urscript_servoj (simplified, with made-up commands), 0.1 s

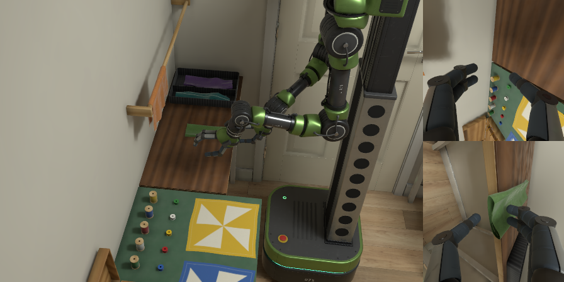R joints -51 -13 88 -15 -63 56, 403 -12 -3, 85 0 -53, 53 0 85, 45, tips 0 -31 145, 12 30 146, -12 31 146. L joints 9 -11 117 2 -91 -9, 523 270 171, 82 0 -57, -57 0 -82, 55, tips 0 37 145, 12 -36 147, -12 -35 147. Torso joints 717. Base. Camera 297 1669 1506, 10 -73 -68, -99 -14 0
right: servoj([-0.8844, -0.2326, 1.5281, -0.2697, -1.1078, 0.9769])
right: rq_move(164)
right: set_thumb([0.000, -0.031, 0.145])
right: set_index([0.012, 0.030, 0.146])
right: set_middle([-0.012, 0.031, 0.146])
left: servoj([0.1607, -0.1973, 2.0365, 0.0406, -1.5798, -0.1505])
left: rq_move(144)
left: set_thumb([0.000, 0.037, 0.145])
left: set_index([0.012, -0.036, 0.147])
left: set_middle([-0.012, -0.035, 0.147])
set_torso([0.717])
set_base([0.000, 0.000, 0.0000])

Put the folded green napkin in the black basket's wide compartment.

right: servoj([-0.8385, -0.2021, 1.5002, -0.2624, -1.0979, 0.9298])
right: rq_move(163)
right: set_thumb([0.000, -0.032, 0.145])
right: set_index([0.012, 0.031, 0.147])
left: rq_move(143)
left: set_middle([-0.012, -0.036, 0.147])
